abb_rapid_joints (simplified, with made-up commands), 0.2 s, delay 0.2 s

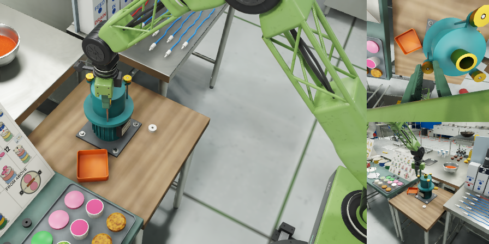R joints -4 43 98 1 40 157, 886 61 232, -1 1 -100, 45 -90 -1, 23. Torso joints 681. Base. Camera 418 722 1190, 19 -59 -78, -88 -45 12
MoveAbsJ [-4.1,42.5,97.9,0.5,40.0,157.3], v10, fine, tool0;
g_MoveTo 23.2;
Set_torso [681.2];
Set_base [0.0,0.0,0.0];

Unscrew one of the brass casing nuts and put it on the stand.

MoveAbsJ [-4.1,42.5,97.8,0.4,40.1,147.4], v10, fine, tool0;
g_MoveTo 0.0;
Set_base [0.0,-0.1,0.0];
